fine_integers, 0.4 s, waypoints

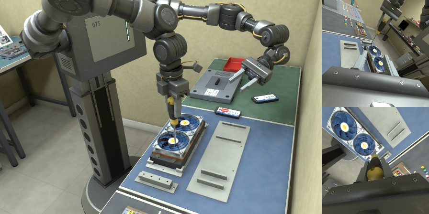R 528 -85 240, 0 0 -100, 97 -22 0, 33. L 595 191 237, -24 -93 -27, -95 16 28, 46. Base. Camera 1023 -608 717, -61 58 -54, 72 69 -7
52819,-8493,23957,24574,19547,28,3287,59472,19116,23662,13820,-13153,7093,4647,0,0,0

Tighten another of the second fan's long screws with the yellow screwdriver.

54428,-7878,23564,12594,28713,35,37,59461,19103,23622,13818,-13153,7089,4647,19,0,1
